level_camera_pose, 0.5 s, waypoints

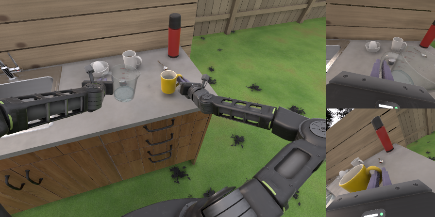R 91 552 688, -34 25 91, 92 28 26, 11. L -275 490 597, -18 46 87, 98 15 13, 9. Camera 631, 0 75 66, 100 0 0
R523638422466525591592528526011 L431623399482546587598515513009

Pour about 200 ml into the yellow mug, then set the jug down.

R540639430466525591592529526000 L444631405489546588599499513000
